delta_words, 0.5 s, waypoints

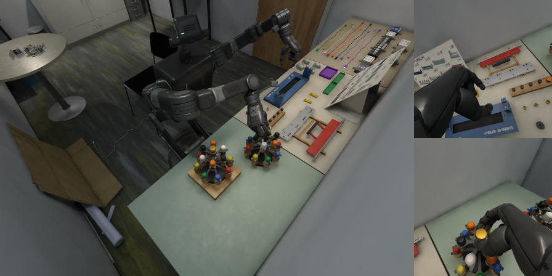R 227 701 558, 51 85 -13, -24 0 -97, 19, tips 15 29 124, 24 63 125, 6 65 125, -10 40 63, -21 39 57. L 389 635 952, -12 98 -16, -81 0 59, 21, tips 15 -22 124, 15 -72 126, 6 -43 74, -10 -40 66, -21 -39 59. Base. Camera 913, -5 80 60, 100 6 0

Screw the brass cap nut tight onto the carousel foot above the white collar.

R left 1 down 2 away 1 cw 12 close 15t504532487i497484494m500483493r500501495l500501496 L right 0 close 1t500500500i500500500m500500500r500500500l499500499 B500500500
